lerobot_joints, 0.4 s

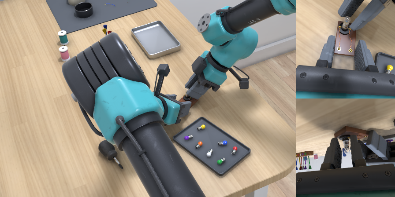R joints -9 60 76 27 33 -87, 744 -28 37, 18 59 -79, -96 30 0, 21. L joints -2 60 82 75 32 50, 723 28 23, 39 -75 -53, -89 -46 0, 39. Camera -116 383 873, 71 -23 -67, -39 -92 -9
{"right_j1.pos": -9.4, "right_j2.pos": 60.3, "right_j3.pos": 75.9, "right_j4.pos": 27.1, "right_j5.pos": 33.3, "right_j6.pos": -86.7, "right_grip.pos": 22, "left_j1.pos": -1.8, "left_j2.pos": 60.2, "left_j3.pos": 82.5, "left_j4.pos": 75.4, "left_j5.pos": 32.0, "left_j6.pos": 49.5, "left_grip.pos": 41}

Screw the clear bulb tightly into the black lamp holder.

{"right_j1.pos": -11.0, "right_j2.pos": 60.3, "right_j3.pos": 76.1, "right_j4.pos": 18.3, "right_j5.pos": 33.7, "right_j6.pos": -77.9, "right_grip.pos": 22, "left_j1.pos": -1.7, "left_j2.pos": 60.2, "left_j3.pos": 82.5, "left_j4.pos": 75.4, "left_j5.pos": 32.0, "left_j6.pos": 49.5, "left_grip.pos": 33}
